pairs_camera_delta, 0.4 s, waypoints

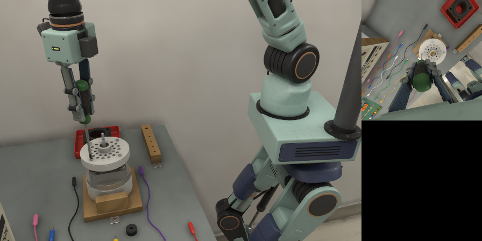R -219 -26 727, 1 87 50, 33 -47 82, 26. Base. Camera 642, 0 -86 -51

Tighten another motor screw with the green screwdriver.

position x=-1 y=-1 z=+1 rotation rx=-0.4 ry=-44.9 rz=-25.9 grip=-26 | base forward=+0 left=+0 turn_left=+0.0
